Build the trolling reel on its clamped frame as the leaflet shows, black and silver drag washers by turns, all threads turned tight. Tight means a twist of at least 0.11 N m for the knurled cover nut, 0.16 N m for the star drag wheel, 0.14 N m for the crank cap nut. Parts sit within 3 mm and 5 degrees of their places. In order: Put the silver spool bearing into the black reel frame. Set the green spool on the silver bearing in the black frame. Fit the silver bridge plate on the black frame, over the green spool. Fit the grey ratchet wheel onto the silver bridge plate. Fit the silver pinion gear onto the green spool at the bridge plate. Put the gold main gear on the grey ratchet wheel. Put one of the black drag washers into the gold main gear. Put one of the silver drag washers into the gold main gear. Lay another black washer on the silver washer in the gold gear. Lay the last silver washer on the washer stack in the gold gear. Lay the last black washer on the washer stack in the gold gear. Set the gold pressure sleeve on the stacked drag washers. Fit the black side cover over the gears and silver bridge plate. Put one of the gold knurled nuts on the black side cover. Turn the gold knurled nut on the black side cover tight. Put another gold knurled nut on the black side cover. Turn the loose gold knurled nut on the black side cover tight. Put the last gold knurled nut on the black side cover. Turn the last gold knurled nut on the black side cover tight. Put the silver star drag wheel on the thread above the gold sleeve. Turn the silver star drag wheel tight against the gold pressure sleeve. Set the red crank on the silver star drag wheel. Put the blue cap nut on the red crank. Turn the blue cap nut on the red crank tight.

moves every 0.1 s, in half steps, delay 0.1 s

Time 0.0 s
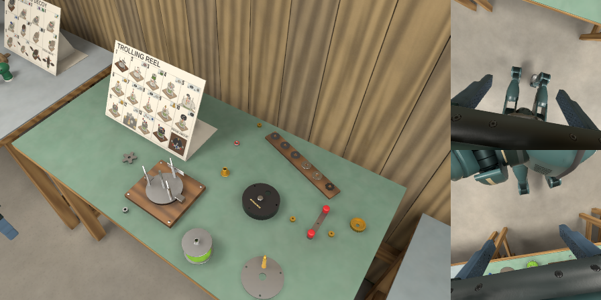C550 R397655276499600501417499555110e436636223 L366672342500600501583500444110e294632331

hold
L493502511
L480506527
L463512550
L448516568e460520525
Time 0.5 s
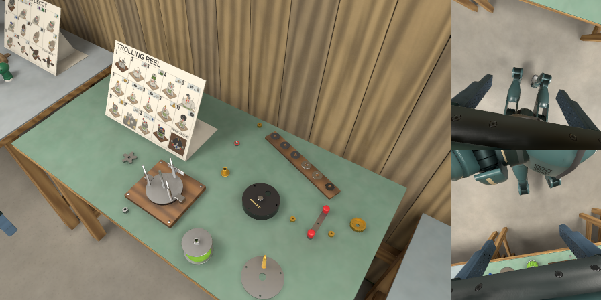C550 R397655276499600501417499555110e436636223 L362673347500600501583500444110e290634333

L446518573e458522526
L450516567e465530532
L462512552e473530531
L473508536
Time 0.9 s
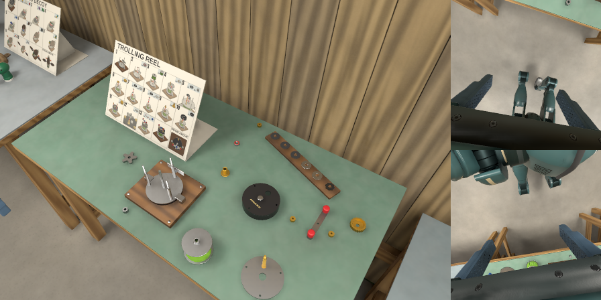C550 R397655276499600501417499555110e436636223 L352677361500600500583500444110e282640339

L486504520
L495502508
hold
hold
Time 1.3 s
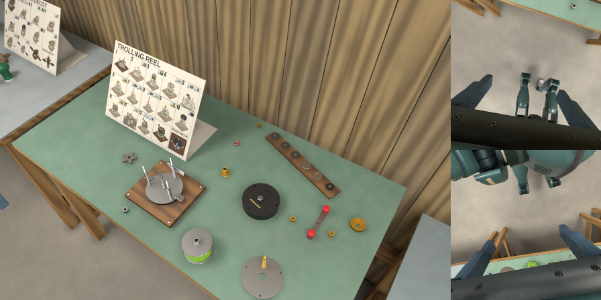C550 R397655276499600501417499555110e436636223 L350677364500600500583500444110e281641341

hold
R500496500 L499494498
R500484500e500484500 L499484498e502484499
R500470500e500468500 L500470500e500468500
R500456500e500456500 L502456499e502456499
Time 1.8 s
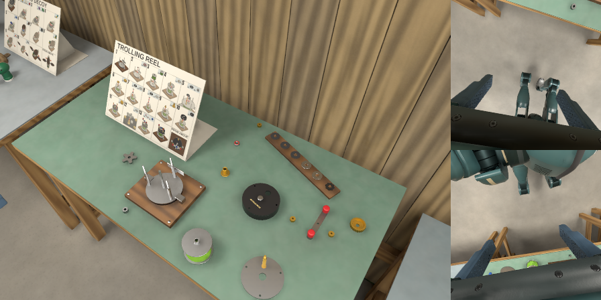C550 R397652276499600501417499555110e436633223 L350674364500600500583500444110e281638340

R500446500e497454503 L500448500e504454499
R500446500e497454503 L500446500e504454499
R500454500e498456501 L500454500e502456499
R500460500e500458500 L500460500e501458502
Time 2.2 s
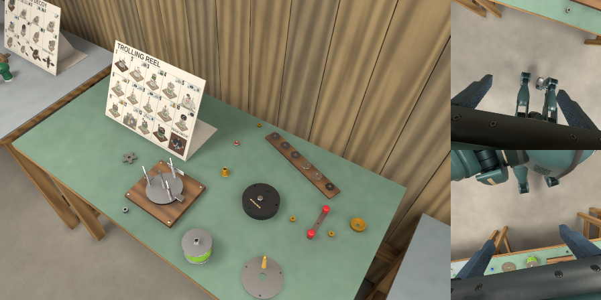C550 R397641276499600501417499555110e435624223 L350663364500600501583500444110e282629340

R500458500e500458500 L500458500e501458502
R500460500e502458499 L500460500e500458500
R500458500e500458500 L500458500e500456500
R500458500e500458500 L500458500e500458500
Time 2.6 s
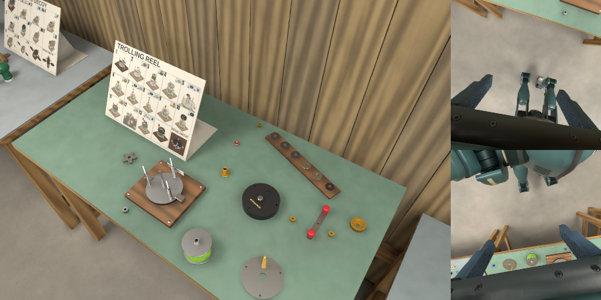C550 R397632276499600501417499555110e435615223 L350654364500600500583500444110e282620340

R500460500e502458499 L500460500e500458500
R500472500e505462496 L500472500e497460503
R500486500e505476496 L500484500e497476503
Le501494502
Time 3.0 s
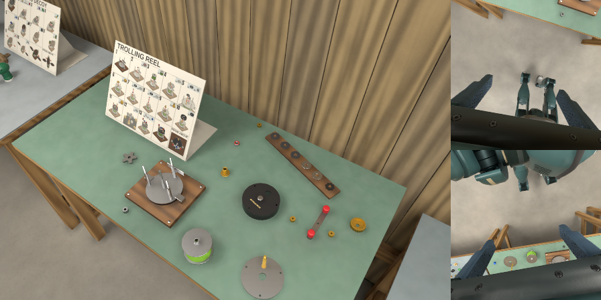C550 R397626276499600501417499555110e436607222 L350648364500600501583500444110e281612340

hold
hold
hold
hold
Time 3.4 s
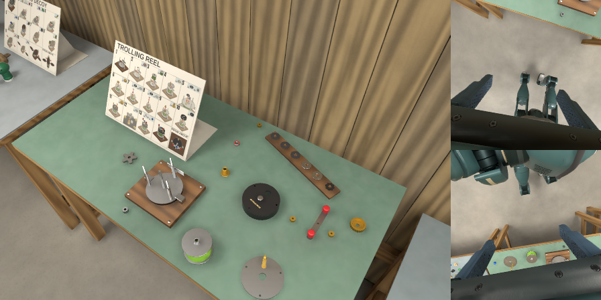C550 R397626276499600501417499555110e436607223 L350648364500600500583500444110e281612340

B503498503
B511495508
B520491515
L503502503498500501500 B530487522
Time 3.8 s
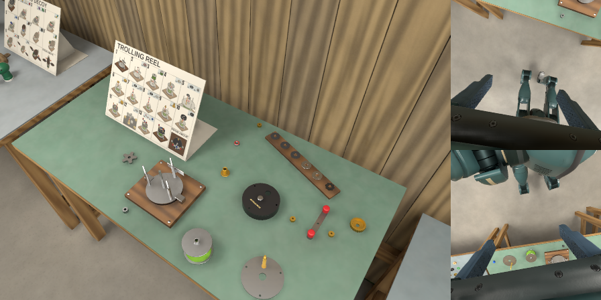C550 R400626279499600501415499553110e440607227 L351648366500600501584500446110e283612342

B538483528
B545480534
B551478538
B556476542
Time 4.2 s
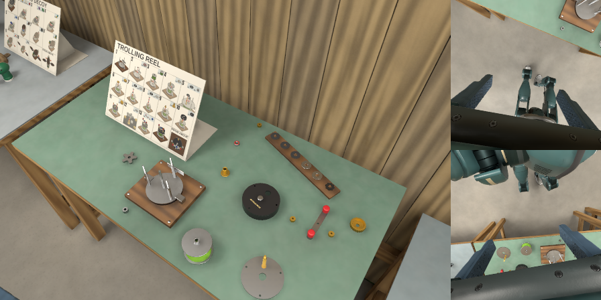C550 R413626297499600501411499545110e458607248 L356648378500600500589500454110e291612347

B561474546
B563473548
L500500500 B565472549
B565473548
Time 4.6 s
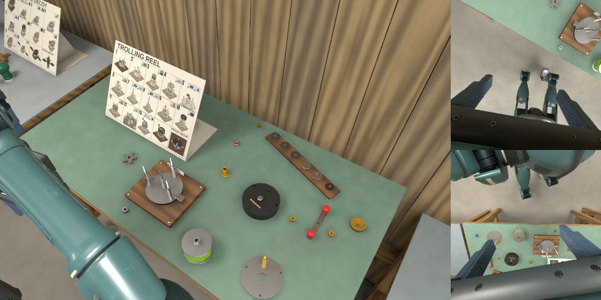C550 R429626324499600500405499532110e480607282 L361648397500600500594500467110e301612357

B563474547
B560475545
B555476542
B549478537
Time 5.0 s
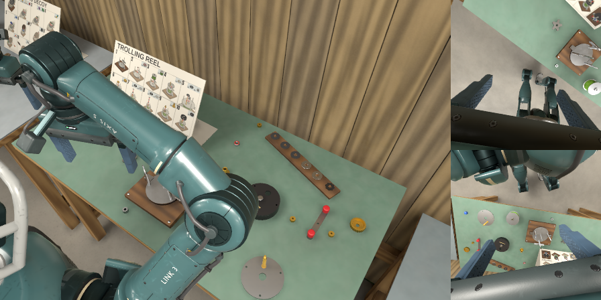C550 R441626352499600500402499519110e497607318 L363648416500600500598500480110e309612368

B542481532
B536484527
B527488521
B518492514
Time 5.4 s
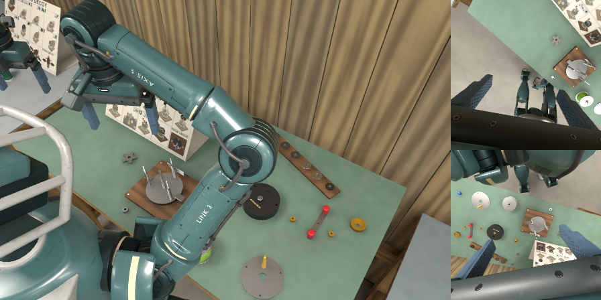C550 R446626370499600500401499511110e504607340 L364648427500600500599500488110e313612375

B509496507
hold
hold
hold
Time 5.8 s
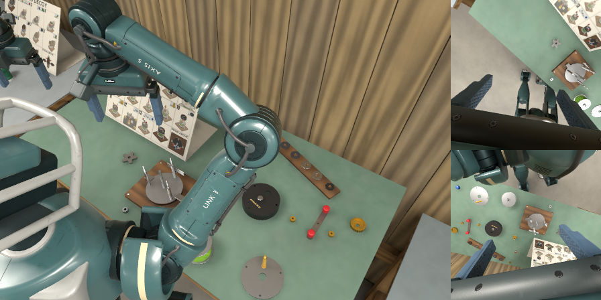C550 R446626372499600500401499510110e505607343 L363648428500600500599500489110e314612376

hold
hold
hold
hold
R510520516500500500460
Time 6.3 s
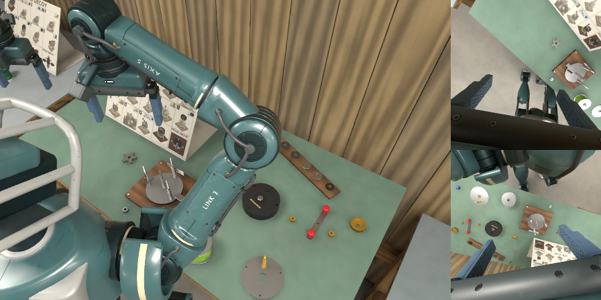C550 R446626372499600500401499510110e505607343 L363648428500600500599500489110e314612376

R521542533502502499460
R532566552502504499460
R541582566502504499460e537540519
R546592575502504499460e537544519
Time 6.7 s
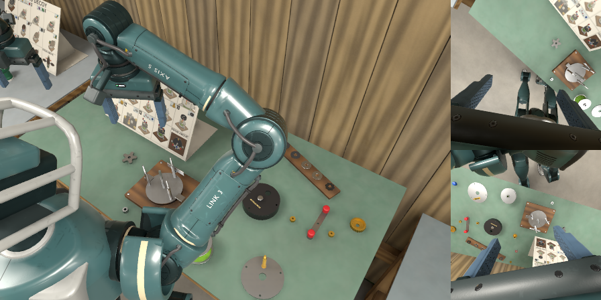C550 R451636380499600501401499512082e511614347 L363648428500600500599500489110e314612376

R547592576504504499460e533544520
R547590576506506498465e529544521
R548592578506506498500e527544522
R548592578506506498500e523544522
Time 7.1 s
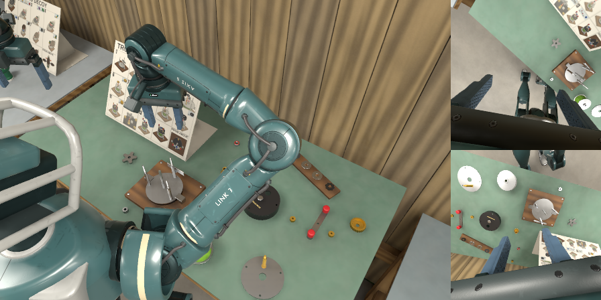C550 R461656397501600504401500516046e518623352 L363648428500600500599500489110e314612376

R547590576506506498500e516542522
R548590578506508498500e513540523
R548590578506508498500e511538524
R548590580506508498500e508538527
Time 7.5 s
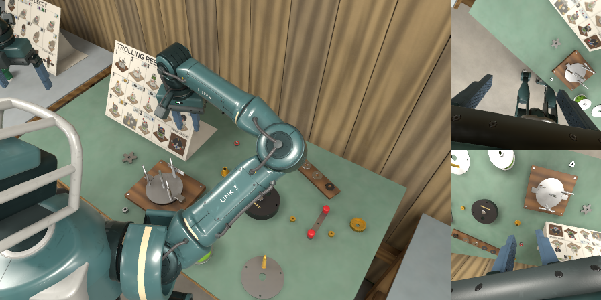C550 R471675413502600506402501521034e520632357 L363648428500600500599500489110e314612376

R548590580506508500500e502536529
R548590578506508500500
R548592580506508498500
R546590579508506497500
